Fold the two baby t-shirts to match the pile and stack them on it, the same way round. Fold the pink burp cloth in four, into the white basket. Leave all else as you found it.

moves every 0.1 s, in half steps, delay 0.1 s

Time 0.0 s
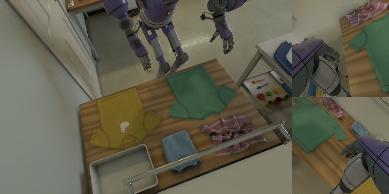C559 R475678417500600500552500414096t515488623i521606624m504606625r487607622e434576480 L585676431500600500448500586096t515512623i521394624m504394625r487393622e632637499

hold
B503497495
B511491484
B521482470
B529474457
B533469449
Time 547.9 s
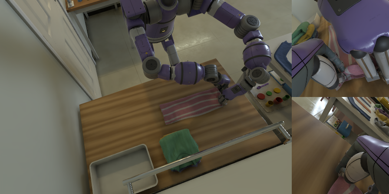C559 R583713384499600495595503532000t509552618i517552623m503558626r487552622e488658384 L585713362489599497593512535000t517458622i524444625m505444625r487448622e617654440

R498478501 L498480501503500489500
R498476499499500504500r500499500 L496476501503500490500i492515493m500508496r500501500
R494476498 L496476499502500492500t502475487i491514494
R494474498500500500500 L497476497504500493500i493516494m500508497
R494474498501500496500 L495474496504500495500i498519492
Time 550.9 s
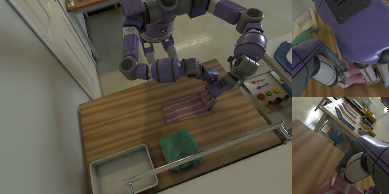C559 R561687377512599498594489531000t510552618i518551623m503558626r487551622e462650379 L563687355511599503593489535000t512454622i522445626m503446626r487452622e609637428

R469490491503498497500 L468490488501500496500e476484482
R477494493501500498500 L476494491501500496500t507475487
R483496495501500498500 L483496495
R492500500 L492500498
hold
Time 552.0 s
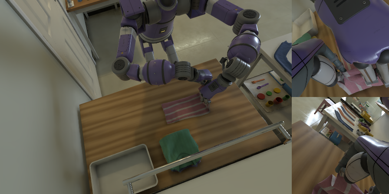C559 R551685374515599500594486532000t510552618i518551623m503558626r487552622e451650379 L554685352513599504593486534000t512454622i521444626m502445626r487452622e600634422

B500473500
B500468500
B500466500
B500465500
B500465500
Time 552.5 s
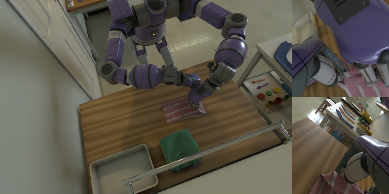C559 R537685369515599500594486532000t510552618i518551623m503558626r487552622e439650375 L539685347513599504593486534000t512454622i521444626m502445626r487452622e588634418

B500467500
B501469500
B501474500
B500479500
B500485500
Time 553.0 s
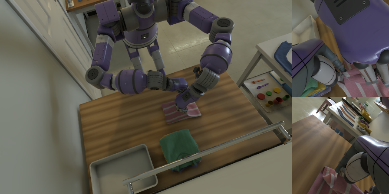C559 R521685363515599500594486532000t510552618i518551623m503558626r487552622e423651369 L524685342513599504593486534000t512454622i521444626m502445626r487452622e572634412

B500492500
hold
hold
hold
hold
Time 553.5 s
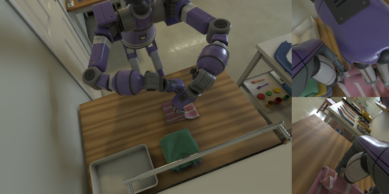C559 R519685363515599500594486532000t510552618i518551623m503558626r487552622e419651368 L522685341513599504593486534000t512454622i521444626m502445626r487452622e568634411

hold
R500500500 L500500500
R502498501 L502498501
R506494502 L506494502
R510490503499500502500 L510490503499500502500
R513486504499500504500 L513486504499500504500
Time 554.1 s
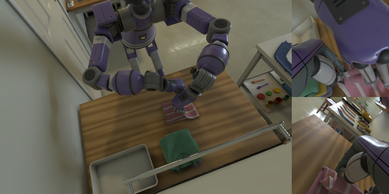C559 R519685363515599500594486532000t510552618i518551623m503558626r487552622e419650368 L522685341513599504593486535000t512454622i521444626m502445626r487452622e569634411

R517484505499500504500 L519482508499500504500
R524480505499500504500 L522478509499500504500
R525480506499502504500 L524478509499500504500
R525478506497500503500 L527480508499500504500
R525480508496500505500 L527482508499500504500
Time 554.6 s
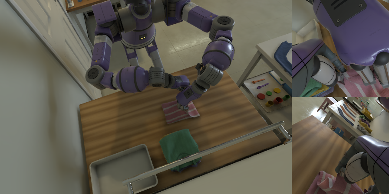C559 R525680364511599499594490531000t510552618i518551623m503558626r487551622e427646366 L527679343510600503593490535000t511454622i521444626m502445626r487452622e574633416

R527482508498500506500 L526482510498500506500
R527484508499500504500 L526482510498500506500
R527482508498500506500 L531482509500500506500
R527482508498500506500 L531482509500500506500
R529482509498500506500 L531484509498500506500
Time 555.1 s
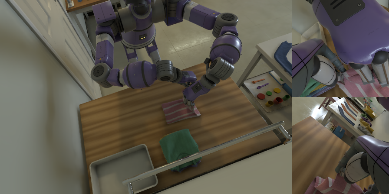C559 R531675366507600497595495532000t510552618i518551623m503558626r487551622e434642366 L534675345505600501594495535000t511454622i521444626m502445626r487452622e578633419

R529484509498500506500 L529486509498500506500e516494517
R531486509498500506500 L531488509498500506500
R530492511 L531492509
R528498511 L529498509
R527504508 L529502509
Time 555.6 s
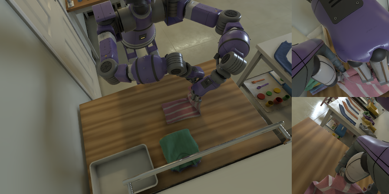C559 R539671369502600496595500532000t510552618i518551623m503558626r487551622e445638367 L542672348500600500594500535000t511454622i521444626m502445626r487452622e582632425

R527510506e522496504 L529508509
R527514508 L527514508
R523516507 L522518509
R519516508 L519518508
R513514504 L513514504
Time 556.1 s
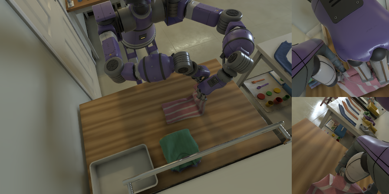C559 R546675371502600496595500532000t510552618i518551623m503558626r487551622e451638368 L549675351500600500594500535000t511454622i521444626m502445626r487452622e585634428

R510508503 L508506502
R504504501 L504502501
hold
hold
hold
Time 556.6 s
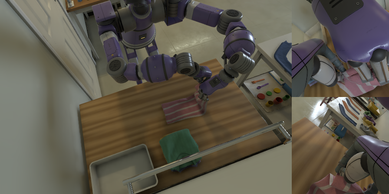C559 R548676371502600496595499532000t510552618i518551623m503558626r487551622e452639368 L551676351500600500594500535000t511454622i521444626m502445626r487452622e585635428

hold
R494500498 L494502498
R487502496499500498500 L489502497501500498500
R479504494499500496500 L479504494501500496500
R473506494502500494500 L473506492502500494500
R467508492502500492500 L469510491502500492500e486490483
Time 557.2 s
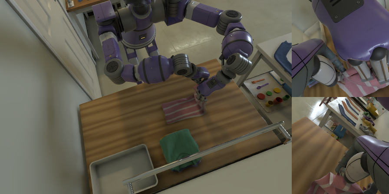C559 R544677370505600495595497532000t510552618i518551623m503558626r487551622e447641367 L547677350503600501594497535000t511454622i521444626m502445626r487452622e584635426

R464512489503500490500 L467512490503500490500
R466516490503500490500 L467514492503500490500
R465520491505500491500 L467520492503498490500
R467522492505500491500 L467522492503500490500
R467524492503500490500 L469524493503500490500
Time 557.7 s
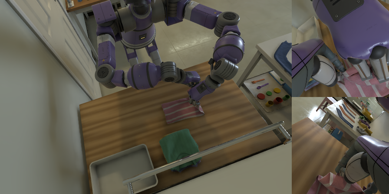C559 R536680368513599498594488531000t510552618i518551623m503558626r487551622e436646366 L540681348511599504593489535000t511454622i521444626m502445626r487452622e580633422

R466526494503500490500 L471526493503500490500
R468526495503500490500e457520506 L471526493503500490500
R471526493504500493500 L473526494502500492500
R471526493504500493500 L473526494502500492500
R471528493502500492500 L473526494502500492500
